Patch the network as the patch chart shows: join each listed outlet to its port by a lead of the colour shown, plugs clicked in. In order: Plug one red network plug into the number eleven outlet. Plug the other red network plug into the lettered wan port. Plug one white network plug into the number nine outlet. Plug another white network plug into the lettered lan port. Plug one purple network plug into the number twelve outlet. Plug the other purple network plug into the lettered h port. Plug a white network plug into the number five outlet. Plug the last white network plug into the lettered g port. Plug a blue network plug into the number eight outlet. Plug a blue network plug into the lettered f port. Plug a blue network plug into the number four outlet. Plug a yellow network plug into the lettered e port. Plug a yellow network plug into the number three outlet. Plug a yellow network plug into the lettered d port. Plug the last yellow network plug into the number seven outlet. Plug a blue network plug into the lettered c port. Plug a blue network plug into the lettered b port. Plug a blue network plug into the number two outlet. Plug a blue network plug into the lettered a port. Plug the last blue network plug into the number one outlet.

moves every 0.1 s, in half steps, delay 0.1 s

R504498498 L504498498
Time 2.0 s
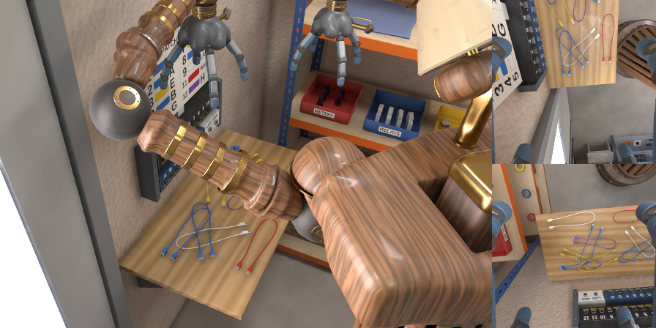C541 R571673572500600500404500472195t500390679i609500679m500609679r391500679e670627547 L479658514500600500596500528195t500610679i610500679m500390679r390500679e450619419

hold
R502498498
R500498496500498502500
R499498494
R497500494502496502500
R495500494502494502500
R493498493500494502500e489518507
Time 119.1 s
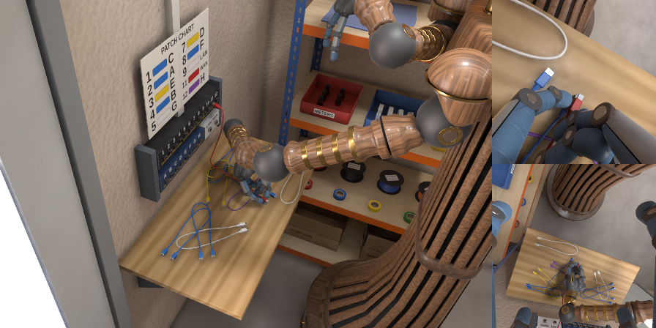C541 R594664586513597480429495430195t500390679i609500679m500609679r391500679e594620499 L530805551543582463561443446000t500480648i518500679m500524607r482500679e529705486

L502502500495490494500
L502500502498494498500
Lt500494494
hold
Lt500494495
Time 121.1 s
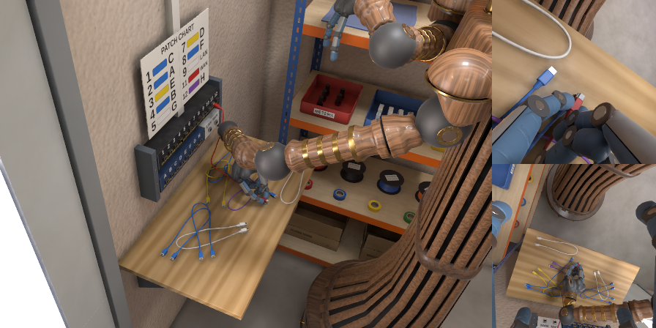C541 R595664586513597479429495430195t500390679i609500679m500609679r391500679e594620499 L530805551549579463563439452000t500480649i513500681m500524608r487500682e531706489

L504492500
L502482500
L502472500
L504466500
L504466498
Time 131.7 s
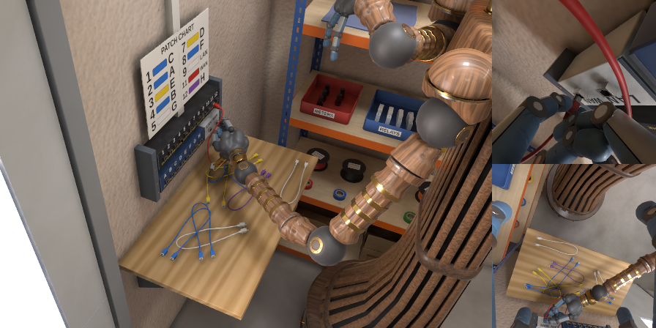C541 R595664586513597480429495430195t500390679i609500679m500609679r391500679e594620500 L489759600467499594406497467000t500480650i512495681m500524607r486497682e569745448

L492498501
L494500501
hold
hold
hold
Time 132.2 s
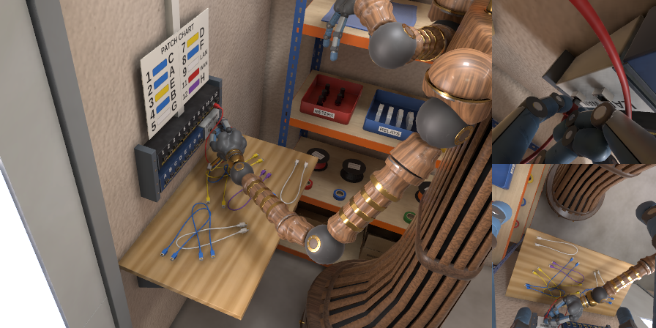C541 R595664586513597480429495430195t500390679i609500679m500609679r391500679e594620500 L487759600469499595405498469000t500480649i512495681m500524607r486497682e567744448

hold
hold
hold
hold
hold
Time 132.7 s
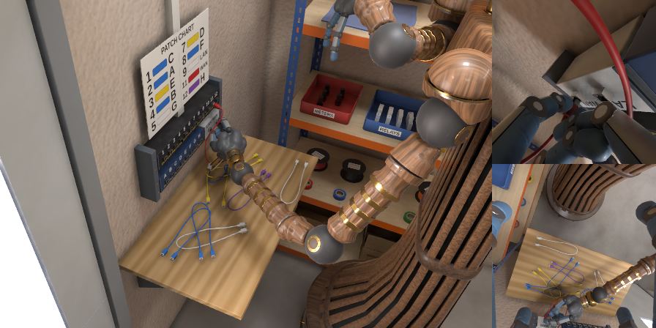C541 R595664586513597480429495430195t500390679i609500679m500609679r391500679e594620500 L487759600469499595405498469000t500480650i512496681m500524607r486497682e567744448

hold
hold
hold
hold
hold
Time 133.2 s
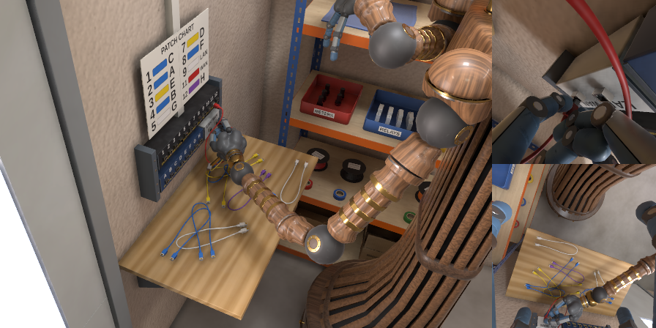C541 R595664586513597480429495430195t500390679i609500679m500609679r391500679e594620500 L487759600469499595405498469000t500480649i512496681m500524607r486497682e567744448

hold
hold
hold
hold
hold
hold
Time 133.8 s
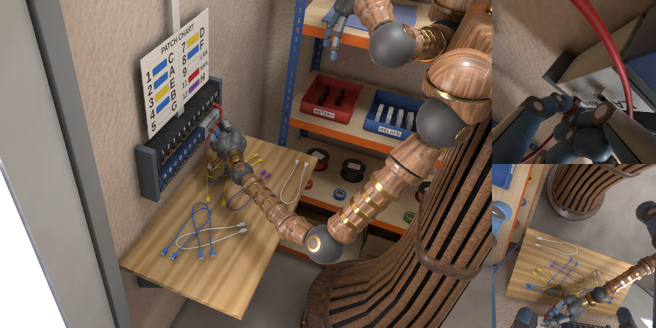C541 R595664586513597480429495430195t500390679i609500679m500609679r391500679e594620500 L487759600469499595405498469000t500480650i512496681m500524607r486497682e567744448

hold
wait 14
L502498502
L506498501
L510498499
L512498499
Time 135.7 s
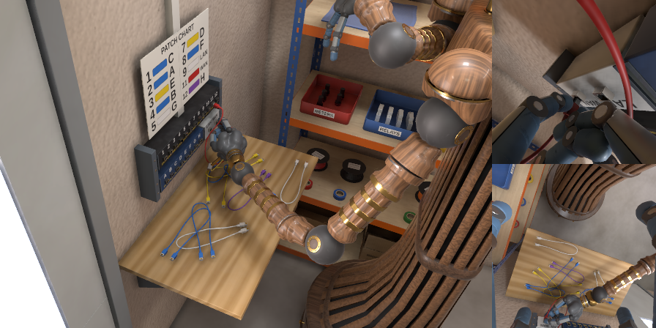C541 R595664586513597479429495430195t500390679i609500679m500609679r391500679e594620500 L488759600469499595405498469000t500480650i512497681m500524607r486498682e568744448

L514498499500494500500
L514498501500488500500
L512498505500480502500
L510498505498474502500
L513498507500476500500
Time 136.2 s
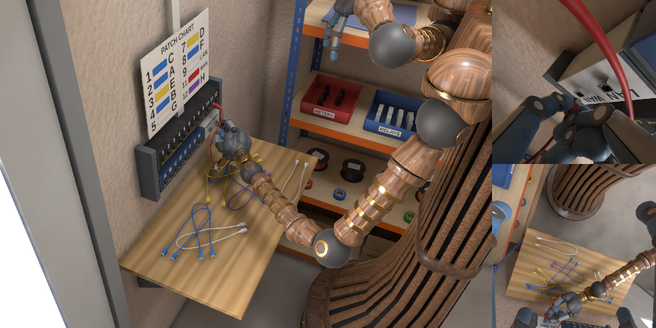C541 R595664586513597480429495430195t500390679i609500679m500609679r391500679e594620500 L489759599460499592408497460000t500480649i512497681m500524607r486499682e574748448

L508496505500482500500
L504498502
hold
hold
hold
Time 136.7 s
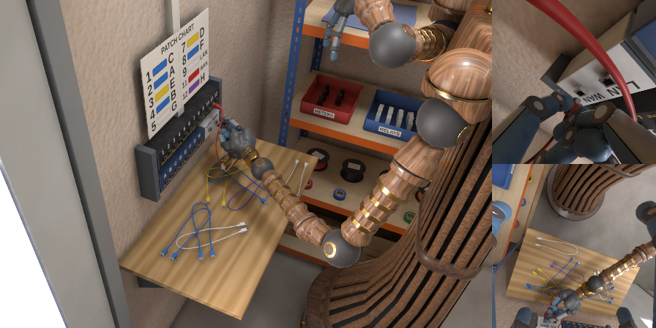C541 R594664586513597480429495430195t500390679i609500679m500609679r391500679e594620500 L490759600449499586414497449000t500480650i512497681m500524607r486499682e581752451

hold
hold
hold
hold
hold
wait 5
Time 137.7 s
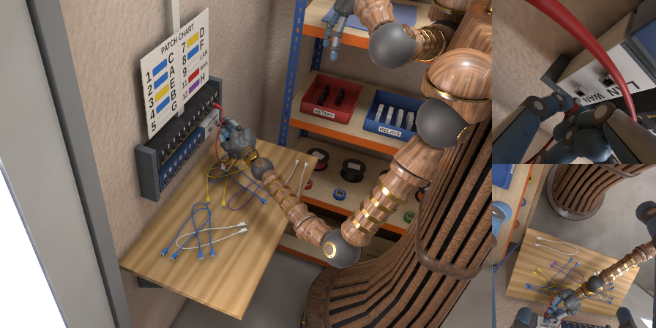C541 R595664586513597480429495430195t500390679i609500679m500609679r391500679e594620500 L490759600449499586414497449000t500480650i512497681m500524607r486499682e581752451

hold
hold
hold
hold
hold
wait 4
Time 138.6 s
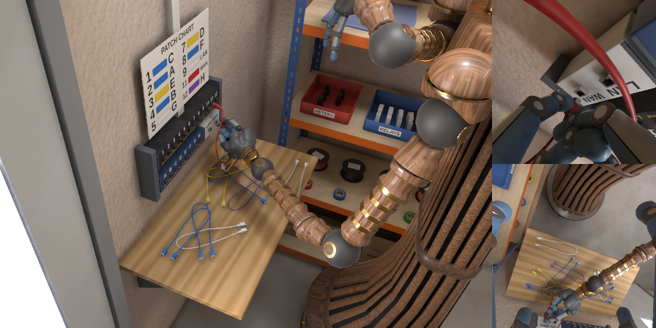C541 R595664586513597480429495430195t500390679i609500679m500609679r391500679e594620500 L490759600449499586414497449000t500480650i512497681m500524607r486499682e581752451

hold
hold
hold
hold
hold
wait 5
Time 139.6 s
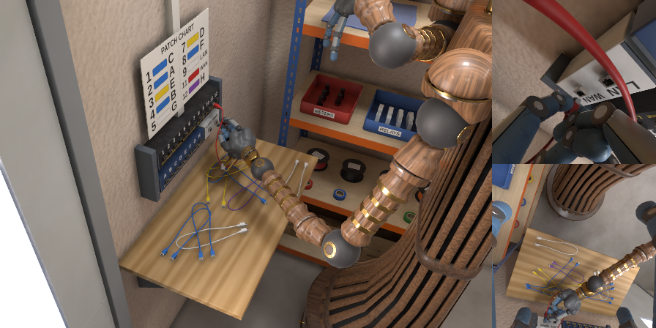C541 R595664586513597480429495430195t500390679i609500679m500609679r391500679e594620500 L490759600449499586414497449000t500480650i512497681m500524607r486499682e581752451

hold
hold
hold
hold
hold
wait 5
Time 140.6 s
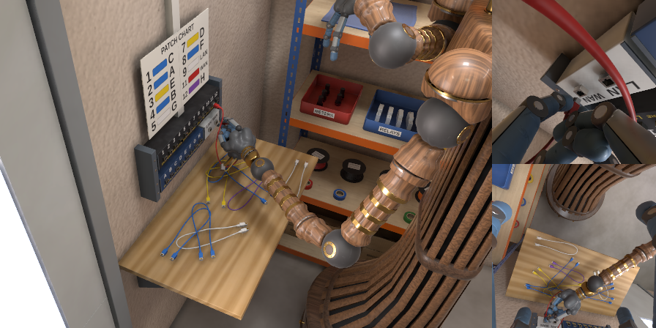C541 R595664586513597480429495430195t500390679i609500679m500609679r391500679e594620500 L490759600449499586414497449000t500480649i512497681m500524607r486499682e581752451

hold
hold
hold
hold
hold
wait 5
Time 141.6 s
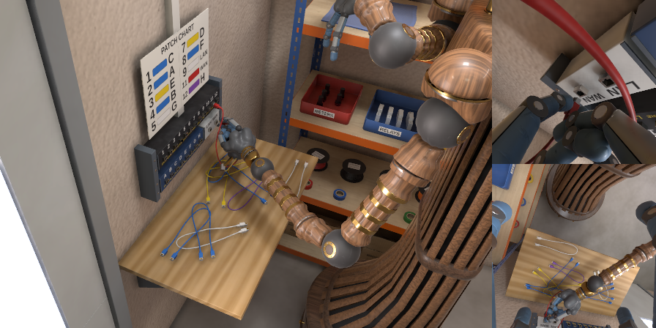C541 R595664586513597480429495430195t500390679i609500679m500609679r391500679e594620500 L490759600449499586414497449000t500480650i512497681m500524607r486499682e581752451

hold
hold
hold
hold
hold
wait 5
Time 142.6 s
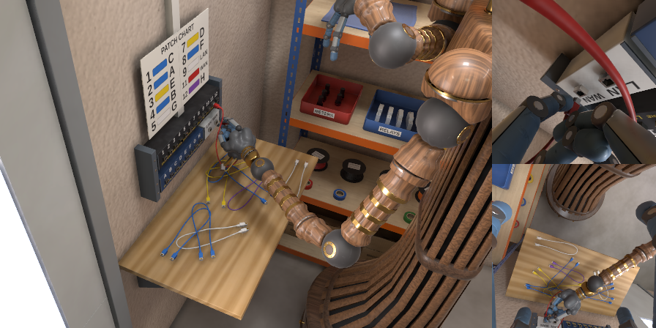C541 R595664586513597480429495430195t500390679i609500679m500609679r391500679e594620500 L490759600449499586414497449000t500480650i512497681m500524607r486499682e581752451

hold
hold
hold
hold
hold
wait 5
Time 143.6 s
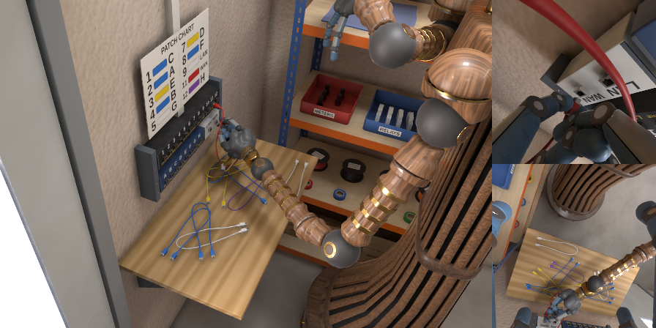C541 R595664586513597480429495430195t500390679i609500679m500609679r391500679e594620500 L490759600449499586414497449000t500480649i512497681m500524607r486499682e581752451

hold
hold
hold
hold
hold
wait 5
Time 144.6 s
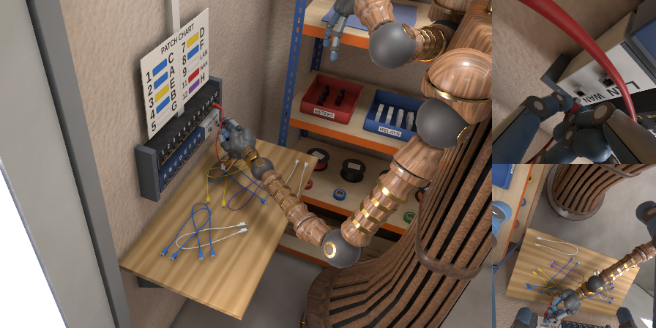C541 R595664586513597480429495430195t500390679i609500679m500609679r391500679e594620500 L490759600449499586414497449000t500480649i512497681m500524607r486499682e581752451

hold
hold
hold
hold
hold
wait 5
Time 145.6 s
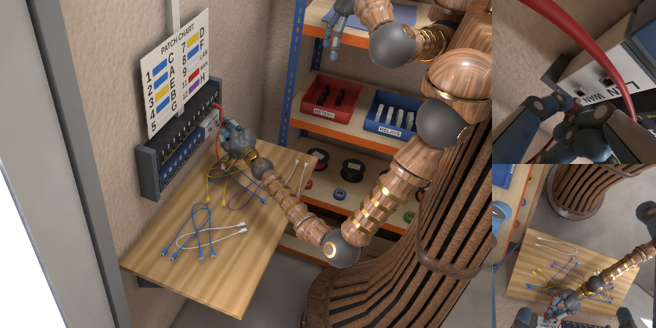C541 R595664586513597480429495430195t500390679i609500679m500609679r391500679e594620500 L490759600449499586414497449000t500480649i512497681m500524607r486499682e581752451

hold
hold
hold
hold
hold
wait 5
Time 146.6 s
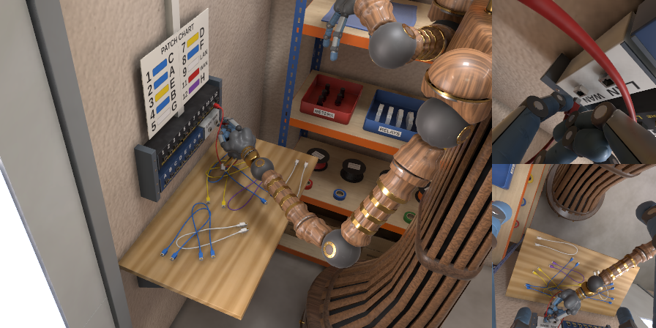C541 R595664586513597480429495430195t500390679i609500679m500609679r391500679e594620500 L490759600449499586414497449000t500480649i512497681m500524607r486499682e581752451

hold
hold
hold
hold
hold
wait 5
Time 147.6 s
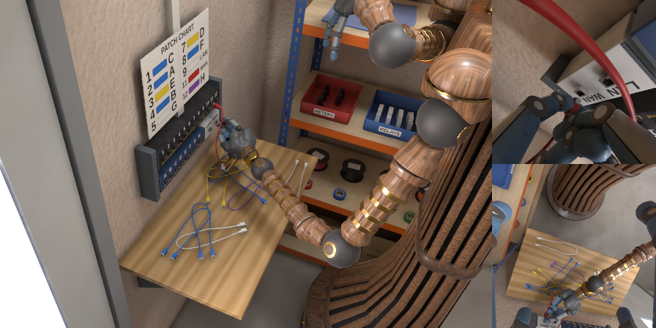C541 R595664586513597480429495430195t500390679i609500679m500609679r391500679e594620500 L490759600449499586414497449000t500480650i512497681m500524607r486499682e581752451

hold
hold
hold
hold
hold
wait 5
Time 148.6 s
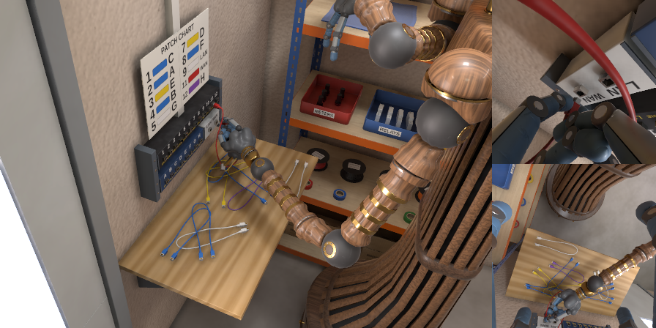C541 R595664586513597480429495430195t500390679i609500679m500609679r391500679e594620500 L490759600449499586414497449000t500480650i512497681m500524607r486499682e581752451

hold
hold
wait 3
L502498502500498500500
L500498502500496502500
L500500502500494504500
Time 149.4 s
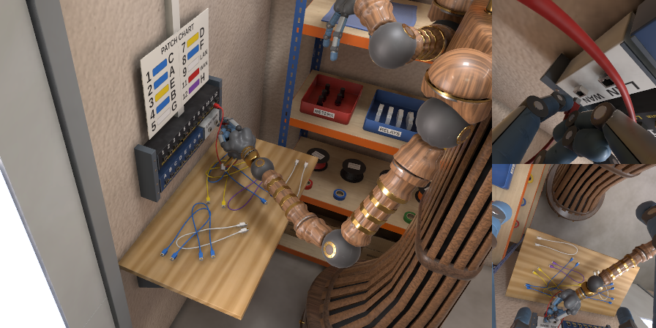C541 R595664586513597480429495430195t500390679i609500679m500609679r391500679e594620500 L490759600448499586414497448000t500480649i512497681m500524607r486499682e581752451

L498500502502492504500
L498500504502494504500
L502500502500496502500
hold
L502498500
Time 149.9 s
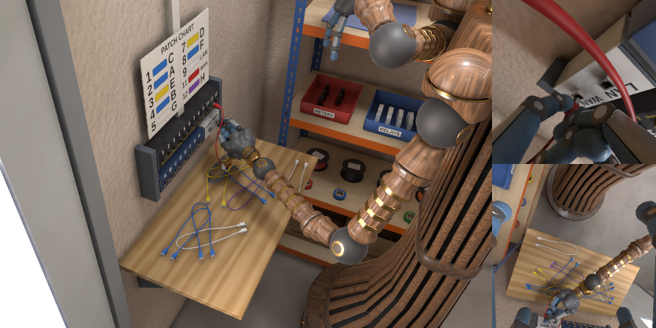C541 R595664586513597479429495430195t500390679i609500679m500609679r391500679e594620500 L489759600444497583417495444000t500480649i512497681m500524607r486499682e588756456

hold
hold
hold
hold
hold
hold
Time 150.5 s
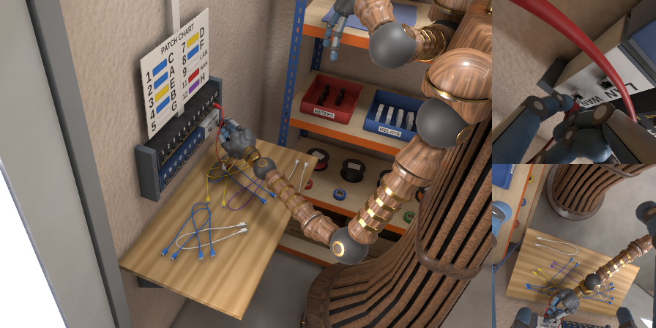C541 R595664586513597479429495430195t500390679i609500679m500609679r391500679e594620500 L489759600444497583417495444000t500480649i512497681m500524607r486499682e588756457

hold
hold
hold
hold
hold
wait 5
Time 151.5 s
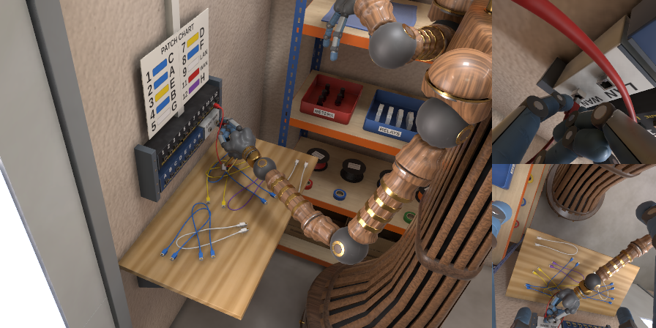C541 R595664586513597480429495430195t500390679i609500679m500609679r391500679e594620500 L489759600444497583417495444000t500480649i512497681m500524607r486499682e588756457

hold
hold
hold
hold
hold
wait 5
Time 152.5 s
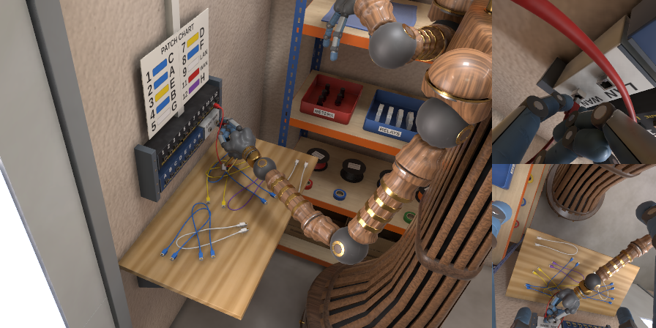C541 R595664586513597480429495430195t500390679i609500679m500609679r391500679e594620500 L489759600444497583417495444000t500480649i512497681m500524607r486499682e588756457

hold
hold
hold
hold
hold
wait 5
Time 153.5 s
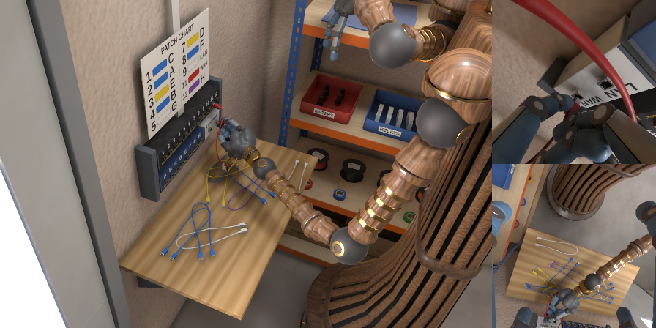C541 R595664586513597480429495430195t500390679i609500679m500609679r391500679e594620500 L489759600444497583417495444000t500480649i512497681m500524607r486499682e588756457

hold
hold
hold
hold
hold
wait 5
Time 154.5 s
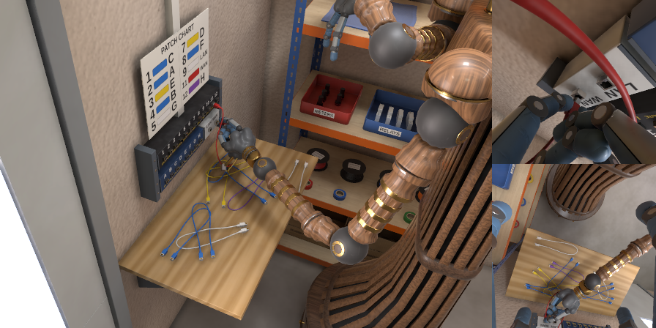C541 R595664586513597480429495430195t500390679i609500679m500609679r391500679e594620500 L489759600444497583417495444000t500480649i512497681m500524607r486499682e588756457

hold
hold
hold
hold
hold
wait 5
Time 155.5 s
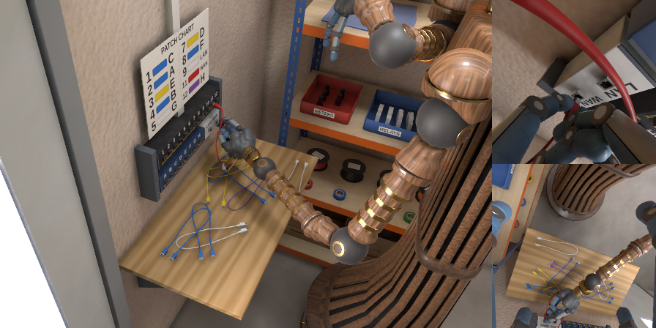C541 R595664586513597480429495430195t500390679i609500679m500609679r391500679e594620500 L489759600444497583417495444000t500480649i512497681m500524607r486499682e588756457

hold
hold
hold
hold
hold
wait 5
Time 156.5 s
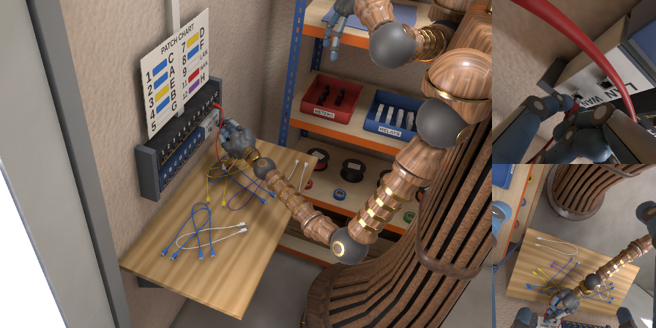C541 R595664586513597480429495430195t500390679i609500679m500609679r391500679e594620500 L489759600444497583417495444000t500480649i512497681m500524607r486499682e588756457

hold
hold
hold
hold
hold
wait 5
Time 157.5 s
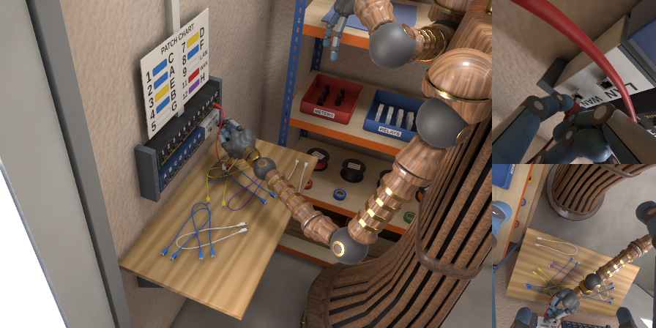C541 R595664586513597480429495430195t500390679i609500679m500609679r391500679e594620500 L489759600444497583417495444000t500480649i512497681m500524607r486499682e588756457

hold
hold
hold
hold
hold
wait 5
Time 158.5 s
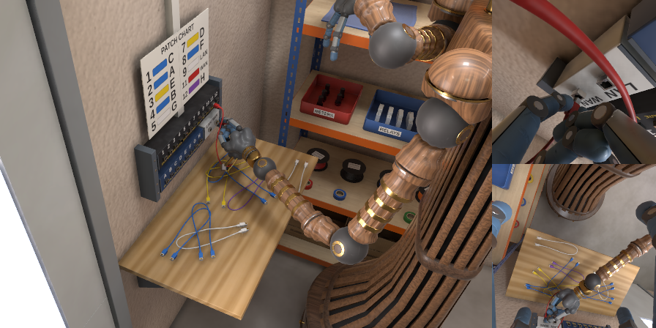C541 R595664586513597480429495430195t500390679i609500679m500609679r391500679e594620500 L489759600444497583417495444000t500480649i512497681m500524607r486499682e588756457

hold
hold
hold
hold
hold
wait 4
